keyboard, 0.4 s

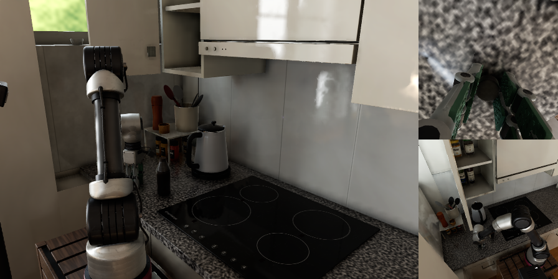R -304 569 1245, 0 100 0, -26 0 -97, 27. Camera 587, 0 30 95, 100 0 0

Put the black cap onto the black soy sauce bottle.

> d2 r25 s1 q6 x27
